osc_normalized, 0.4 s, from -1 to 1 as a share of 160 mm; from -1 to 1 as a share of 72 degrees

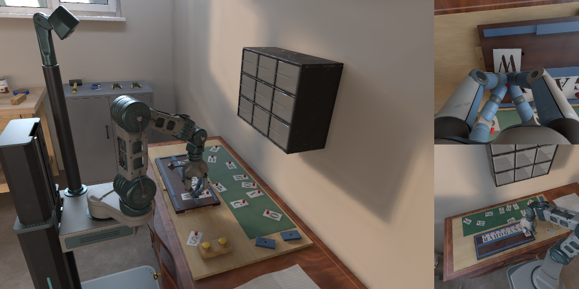R 405 -41 77, 0 0 -100, 77 64 0, 7, tips 0 -11 158, 14 0 157, 0 14 157, -12 0 157. Base. Camera 91 -989 775, 36 83 -43, 93 -37 4

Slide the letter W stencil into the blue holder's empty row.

[-0.072, -0.078, -0.086, 0.003, 0.004, 0.050, 1.00, 0.000, 0.000, 0.000, 0.000, 0.000, 0.000, 0.000, 0.000, 0.000, 0.000, 0.000, 0.000, 0.000, 0.000, 0.000]
